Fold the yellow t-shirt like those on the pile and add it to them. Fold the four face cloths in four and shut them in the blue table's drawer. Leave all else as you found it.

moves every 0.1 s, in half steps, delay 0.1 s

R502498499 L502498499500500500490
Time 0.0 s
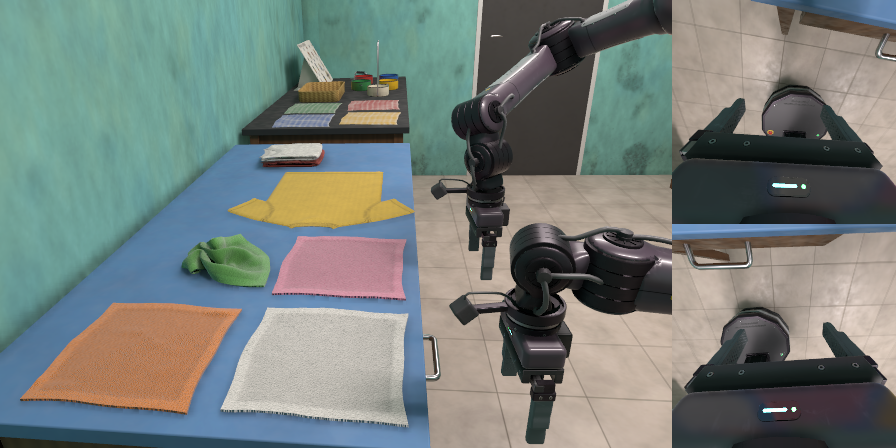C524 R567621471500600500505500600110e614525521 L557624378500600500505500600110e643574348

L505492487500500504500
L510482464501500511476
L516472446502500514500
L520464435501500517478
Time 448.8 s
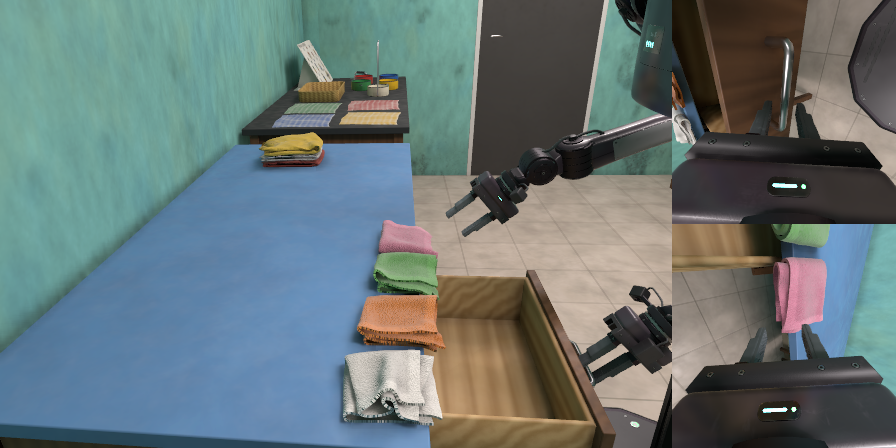C524 R565620515424564509436423508050e693558510 L608654429432573508572569491034e626568366

L518466492497500481500e510482456
L517464490498500483500e514482460
L513460491499500489500e518482463
L509456488500500491500e522482465
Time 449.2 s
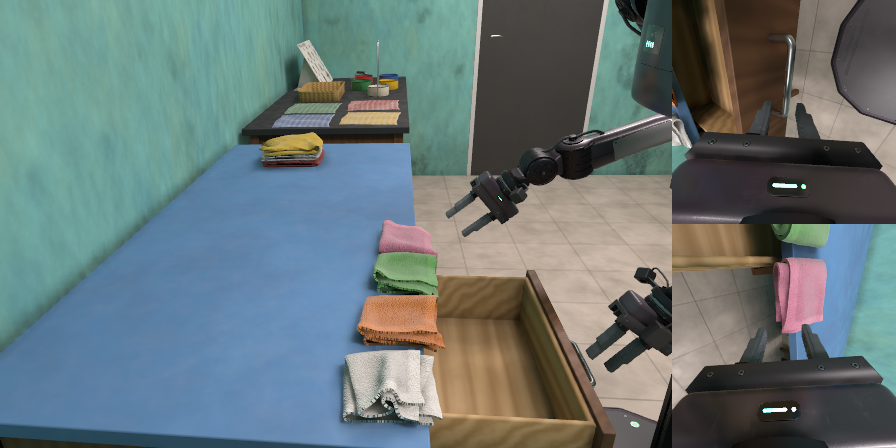C524 R564620515424564509436423508050e693558510 L611646427442581507580559490034e629564357

L502452487499500494500e522482465
L497450486499500494503e520480466
L491448487499500494500e525478466
L483450486499500494505e530476467
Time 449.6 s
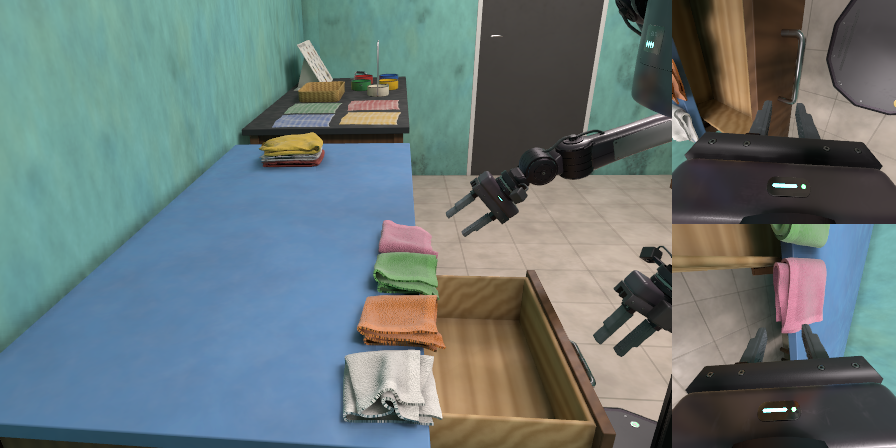C524 R564620515424564509436423508050e693558510 L610635424447584506584554489037e634560349

L476450486499500498500e532478471
L470452487500500504503e530480476
L465454490e529482482
R500498496 L458458491500500504500e529484486
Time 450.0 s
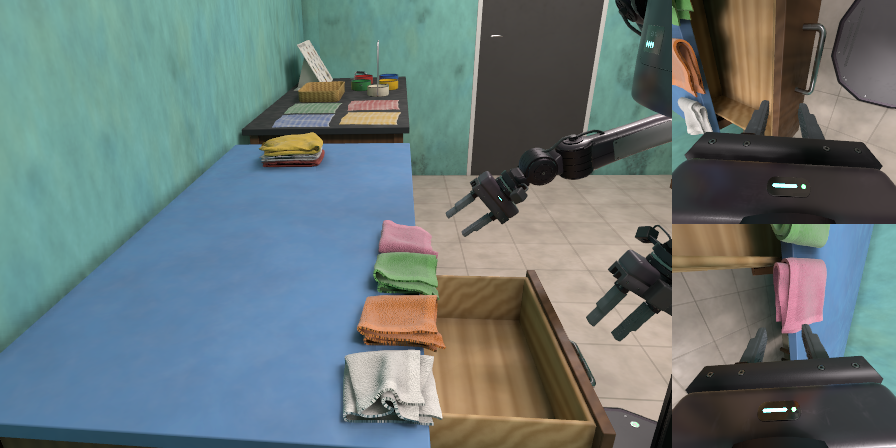C524 R565620515424564509436423507050e693558510 L604625421447584506584554489042e640555344

R499498487501500502500 L453462494500500504500e526488490
R499496478502500503503 L451468498501500506507e519494497
R498496471500500504500 L448476501501500511500e503500501
R497496465501500506505 L444482506502500515505
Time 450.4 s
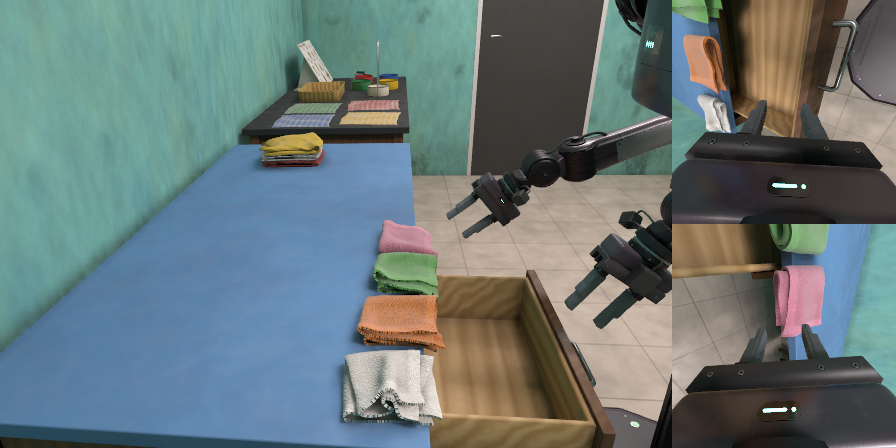C524 R564619511423563509438422507050e693558508 L593618421443582507581558489049e644554343

R496498463501500506500 L443488509503500519500
R496500459501500506503 L442494511504500520505
R495500457499500507500 L444500515503500521500
R494502456499500507500 L448504517502500520505
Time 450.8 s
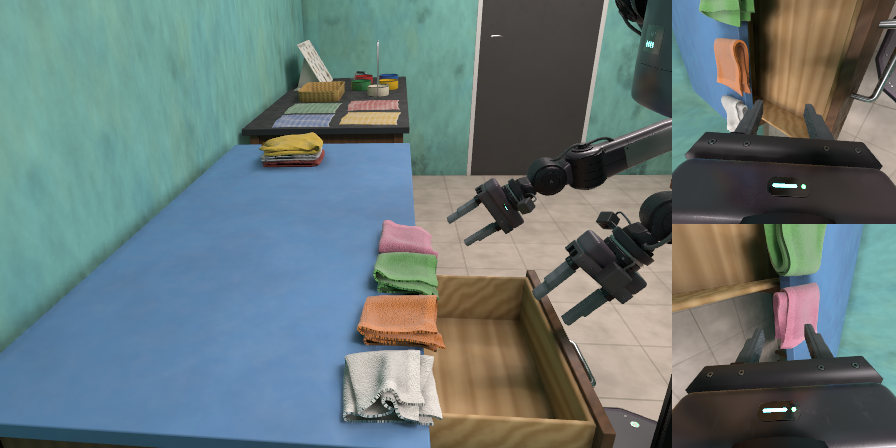C524 R563619502420559509442419507058e692559503 L580617423431572508572569491059e640556345

R493504454501500506500 L449508519502500520500
R493504454502500508505 L450512516502500520500
R493506454500500509500 L452514517502500517500
R492510456499500507500 L457516517503500514504
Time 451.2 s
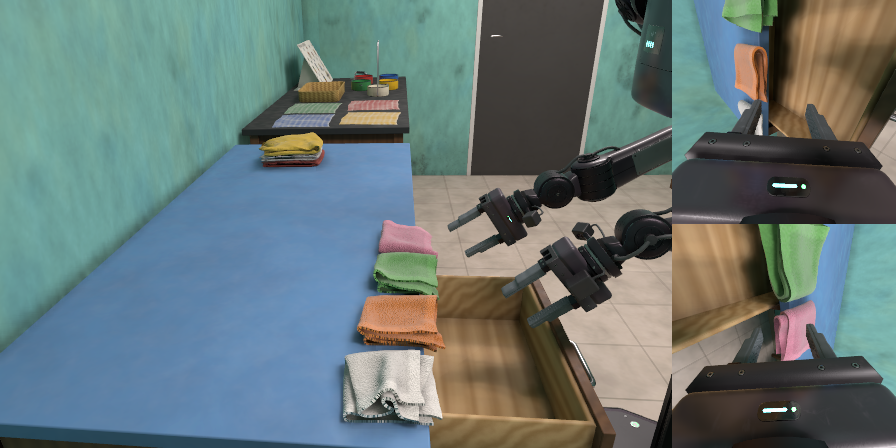C524 R561621491416554510446416506063e690560498 L568619427422562509561579492064e638560350

R492512456501500506500 L461516517502500512500
R491512459501500506504 L463518516502500512500
R490512462501500506500 L465516515501500513500
R492514465501500506500e484504475 L468516513501500511500
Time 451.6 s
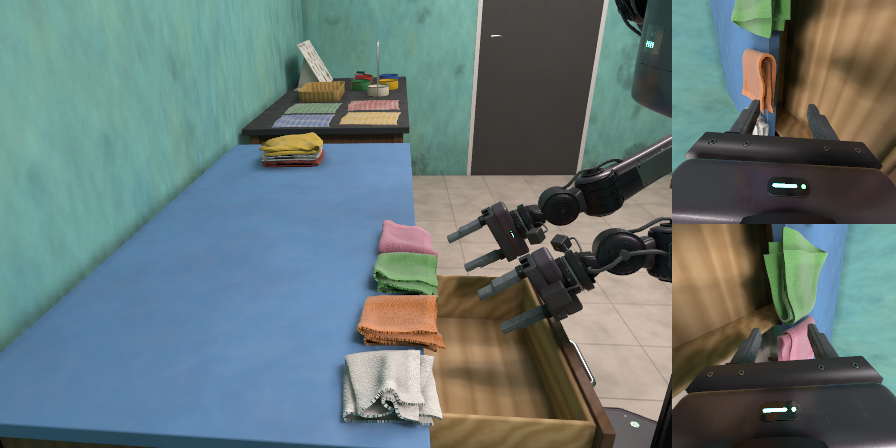C524 R558623482414550510450413505067e686562494 L559623430416553510553585493068e635563355

R493514467499500507500e484506479 L473516513500500509500
R493514472498500505503e481510495 L475516512500500509503
R494512476500500504500e483510498 L476514511502500508500
R495508482 L482510508501500506500
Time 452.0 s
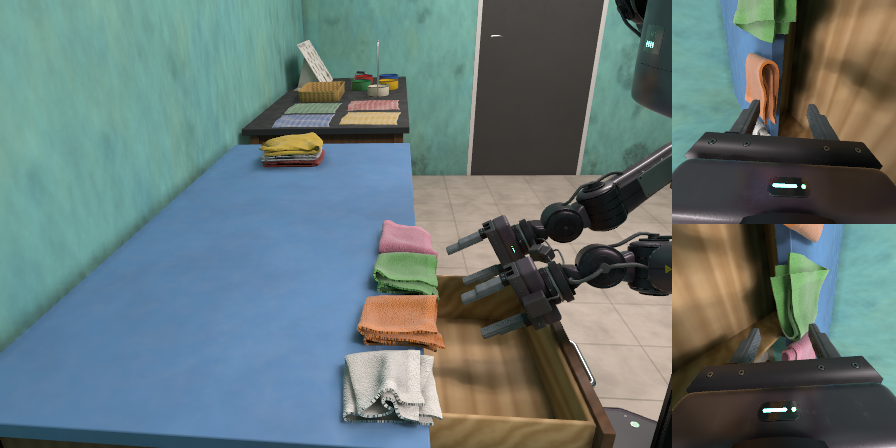C524 R556627476412546510454411505070e683563491 L553627433413548510547588494070e633566360

R499504489501500502500
L501500502
hold
hold
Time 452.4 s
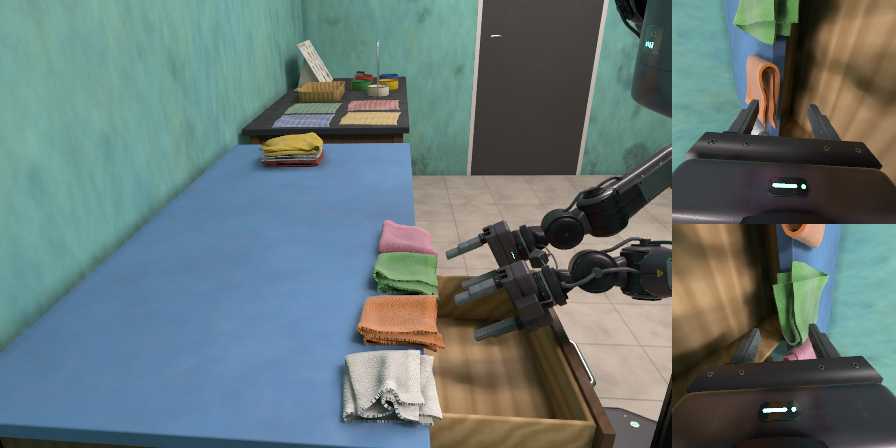C524 R556627474411545511455411505070e682564490 L552628433412547510546589494071e632566361

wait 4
R502500503
hold
hold
R492500502 L492500502
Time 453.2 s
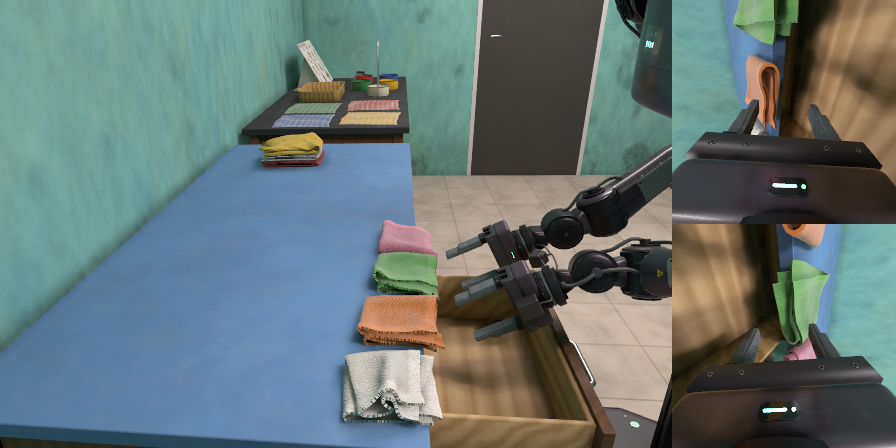C524 R556627475412545511455411505070e682564491 L552628433412547510546588494071e632566361

R483502502 L482500505
R475502505 L473500508501500502500e479502507
R473502506 L468500508
R469502506e472516511 L468502508
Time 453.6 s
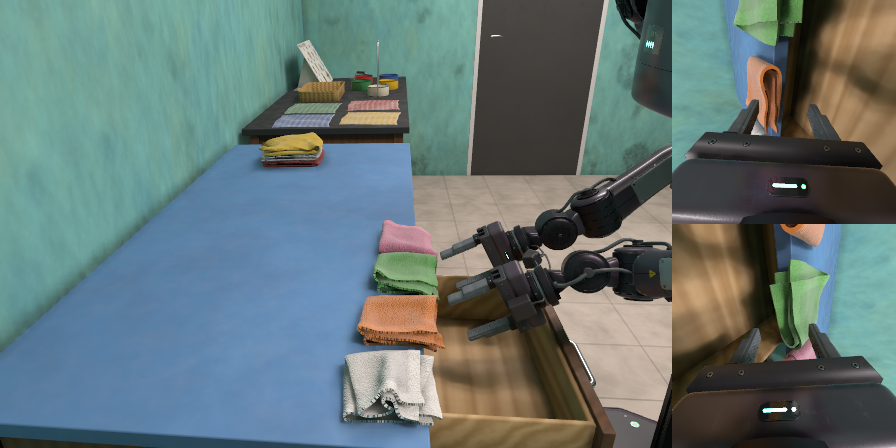C524 R552628475411545511455411505070e678566490 L547628434412546510546589495071e629567362

R468502504498500501500e466518521 L469502510
R471504505e468516516 L468502508499500503500
R471504505 L468500508
R475502505 L474500507
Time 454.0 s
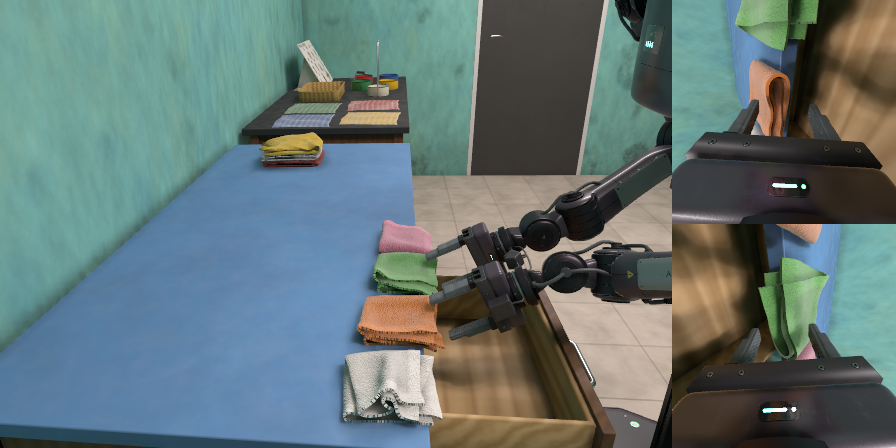C524 R544629476411545510455411506070e671569493 L540629436411545510545589494071e625568365

R481500503500500500486 L481500506500502500485
R491500500 L490498503
R496494500500500500472 L497496502500500500471
L500494500
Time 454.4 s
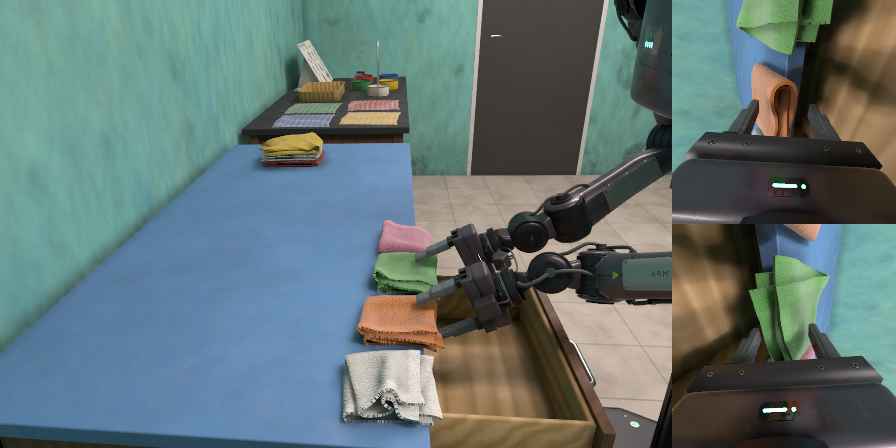C524 R541629477411545510455411505070e668570493 L536629437411545511545589494071e624568366

R501494502500500500460 L501494502500500500460
R501494502 L500496500500500500470
R501496502500500500490 L500496500500500500474
R500496500500500500490 L500496500
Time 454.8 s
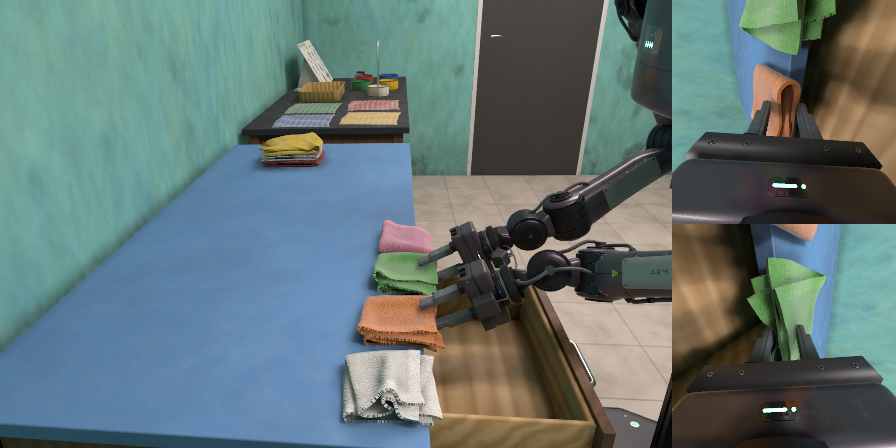C524 R540628477411545511455411505030e668570493 L535628437411545511545589494023e624568366

L500496500
hold
R503498501
R503498501500500500490 L503498501500500500490
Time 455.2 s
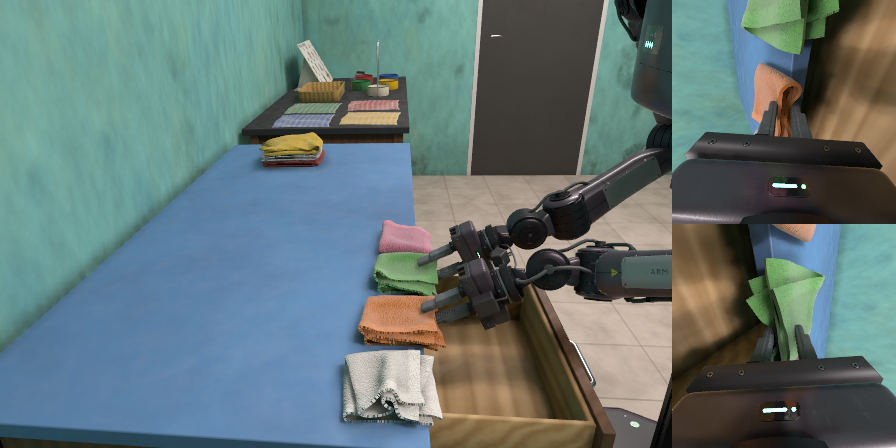C524 R540628477412545511455411505027e668570493 L535628437411545511545589494019e624568366

R503498501500500500490 L503498501500500500490
R503498501500500500490 L503500501500500500494
R501500502500500500490 L501500502500500500494
L501500502500500500495
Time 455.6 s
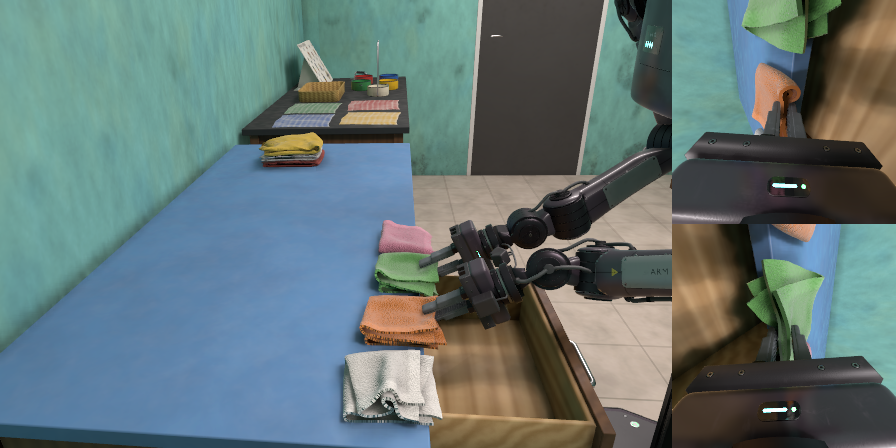C524 R540628477412546511455411505021e669570493 L535628437411545511545589494009e624568365

R500498500500500500490 L503500501500500500495
R502498499500500500490
R503498501498500501493
R503500501498500501493
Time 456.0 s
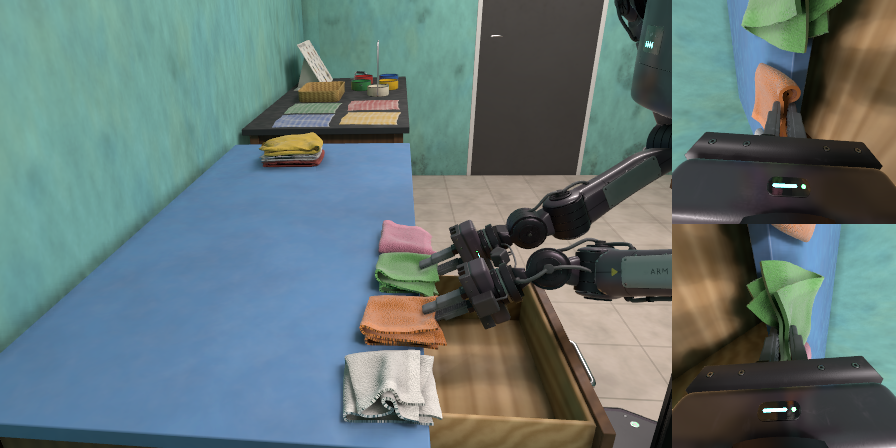C524 R540628477412545511455411505014e669570493 L535628437412545511545589494009e624568365

R501500502500500500493
hold
R503500501500500500494
R503500501500500500494
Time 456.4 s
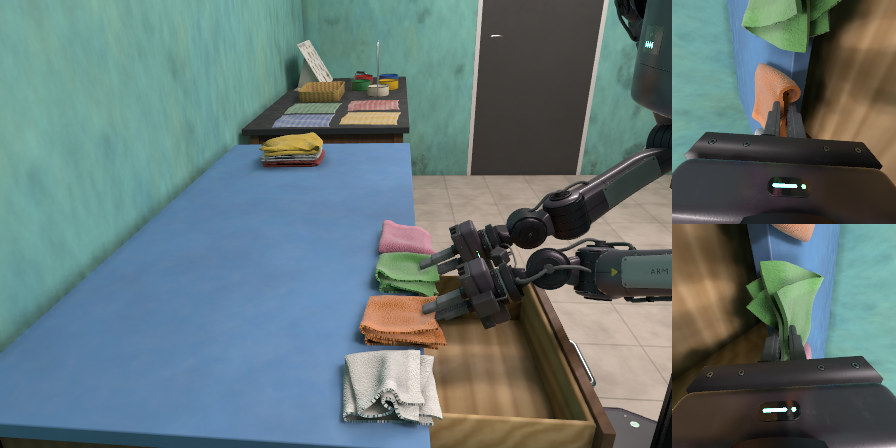C524 R540628477411545510455411506011e669570493 L535628437412545511545589494009e624568365

R503500501500500500494
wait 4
R507494501 L509492500
R515486498 L515486498
R519480497 L520482498
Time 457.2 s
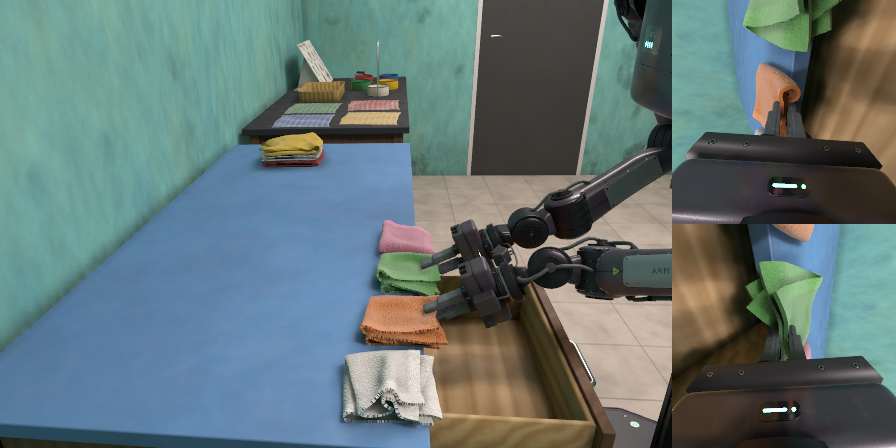C524 R542626477411545510455411506011e670569493 L537626437412546511545589494009e624568364

R521478497500500500500 L522478499
R524476498 L524476498
R527476499 L526476497
R530476497500500500500 L530476497
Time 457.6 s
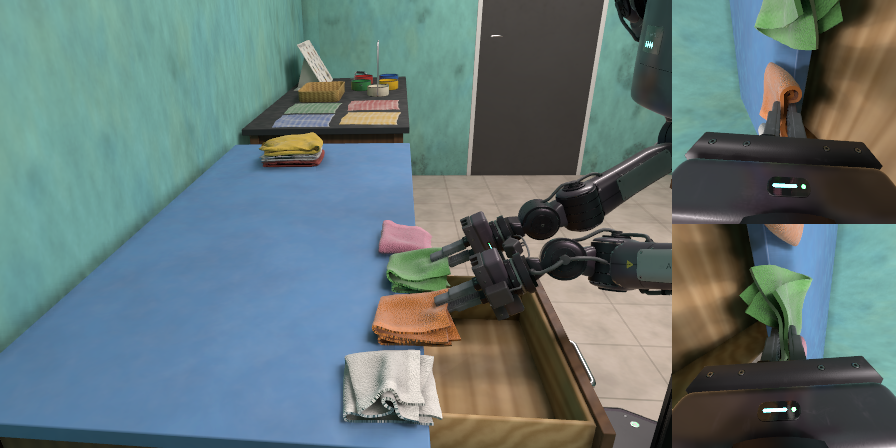C524 R547622476412546510455411505011e676567494 L542622436412546511545589494009e627567362

R535476497 L536476499
R537476498 L539476497
R539478497500500500500 L541478496
R543482495499500498500 L543480495500498500500
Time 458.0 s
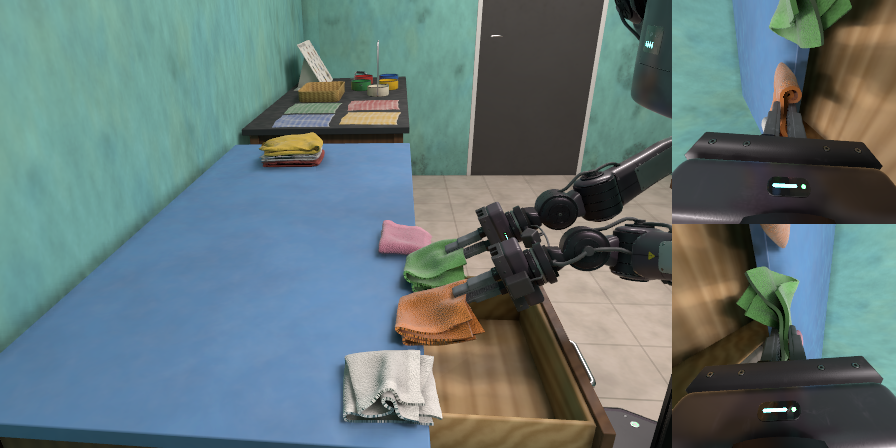C524 R555617475412546510454411505011e683564495 L550617435412546511545589494009e631566359

R544486494e534478495 L544484492
R543490490501500497500 L543488490499500498500
R540494485500500496500 L541494487
R534498483 L533500482501500497500
